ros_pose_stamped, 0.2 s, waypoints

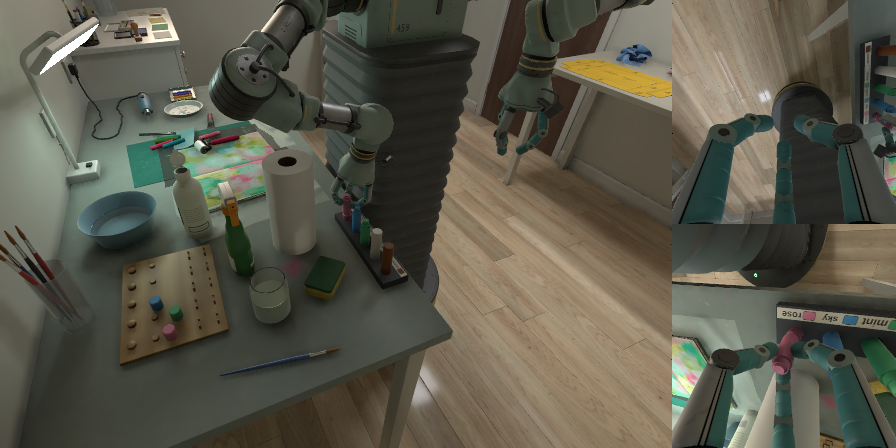R 233 -236 78, -24 -11 -96, 86 -48 -16, 18, tips 0 -16 145, 15 9 145, -15 8 146. L 428 43 271, -1 0 -100, 24 -97 0, 28, tips 0 22 147, 19 -11 147, -19 -11 146. Base. Camera 936 -566 648, -71 30 -64, 39 92 0
right_pose: {position: {x: 0.2331, y: -0.2364, z: 0.0776}, orientation: {x: -0.849, y: -0.511, z: 0.132, w: 0.016}}
right_gripper: {position: 0.0175}
right_thumb: {thumb_x: 0.0000, thumb_y: -0.0161, thumb_z: 0.1455}
right_index: {index_x: 0.0146, index_y: 0.0088, index_z: 0.1454}
right_middle: {middle_x: -0.0154, middle_y: 0.0076, middle_z: 0.1460}
left_pose: {position: {x: 0.4278, y: 0.0432, z: 0.2707}, orientation: {x: -0.993, y: -0.121, z: 0.003, w: 0.002}}
left_gripper: {position: 0.0277}
left_thumb: {thumb_x: 0.0000, thumb_y: 0.0218, thumb_z: 0.1470}
left_index: {index_x: 0.0194, index_y: -0.0110, index_z: 0.1468}
left_middle: {middle_x: -0.0185, middle_y: -0.0107, middle_z: 0.1464}
base: {forward: 0.0000, left: 0.0000, turn_left: 0.000}

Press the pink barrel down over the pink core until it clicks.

right_pose: {position: {x: 0.2374, y: -0.2335, z: 0.0763}, orientation: {x: -0.849, y: -0.511, z: 0.132, w: 0.016}}
right_gripper: {position: 0.0026}
right_thumb: {thumb_x: 0.0000, thumb_y: -0.0047, thumb_z: 0.1400}
right_index: {index_x: 0.0003, index_y: 0.0009, index_z: 0.1375}
right_middle: {middle_x: -0.0016, middle_y: -0.0008, middle_z: 0.1387}
left_pose: {position: {x: 0.4282, y: 0.0433, z: 0.2704}, orientation: {x: -0.993, y: -0.121, z: 0.003, w: 0.002}}
left_gripper: {position: 0.0279}
left_index: {index_x: 0.0202, index_y: -0.0108, index_z: 0.1461}
left_middle: {middle_x: -0.0186, middle_y: -0.0108, middle_z: 0.1463}
base: {forward: -0.0002, left: 0.0000, turn_left: 0.000}
